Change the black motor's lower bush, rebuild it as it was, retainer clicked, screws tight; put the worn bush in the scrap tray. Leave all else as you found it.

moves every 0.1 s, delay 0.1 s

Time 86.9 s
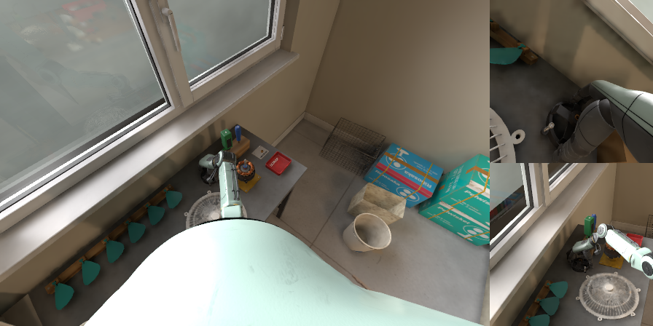C556 R450730387500600500424500565112t519490648i531621650m508622650r487549572e489658287 E492556

Rr500499506
Rr500499505
Ri500504498
Ri500505498r500500502
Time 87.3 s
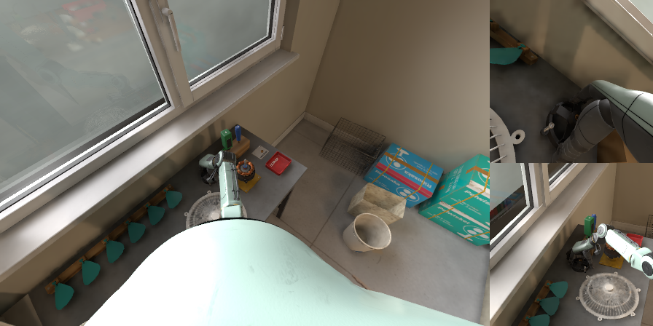C556 R450730387500600500424500565111t519490648i531618651m508622650r487548579e489658287 E492556

Ri500506497
Ri500506496
Ri500506496
R500495500i500501499
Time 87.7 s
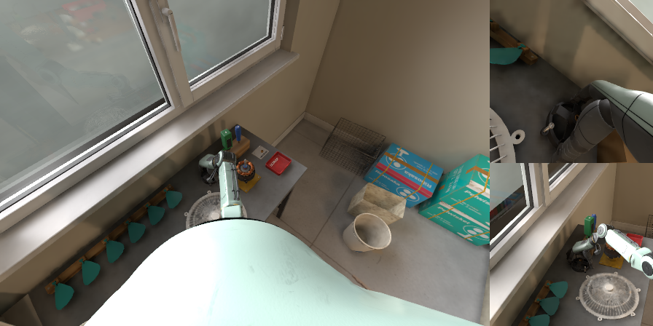C556 R450730387500600500424500565113t519490648i530622649m508622650r487548580e489658287 E492556

R500486500
R500478500i500498502
R500473500
R508468499
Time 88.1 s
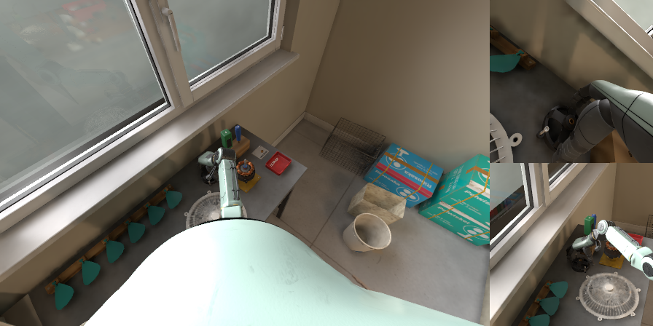C556 R450721387500600500424500565112t519490648i530622650m508622650r487548580e489658286 E492556

R521463498
R533462497
R541465497
R545467497
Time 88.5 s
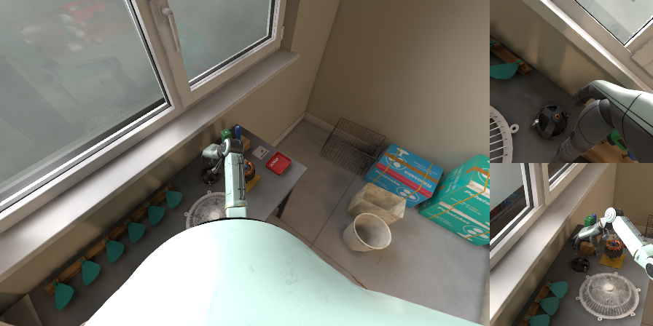C556 R463705386500600501424499565112t519490648i530622650m508622650r487548580e493659284 E492556

R545468497
R545468497
R545468497
R545472497
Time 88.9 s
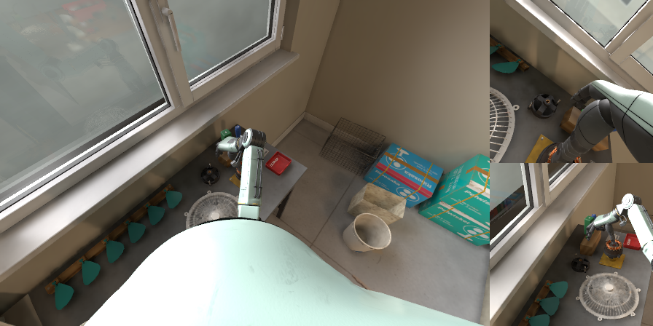C556 R483691384500600501424499565112t519490648i530622650m508622650r487548580e500658286 E492556

R545479497
R534494498
R516515499
R503528500
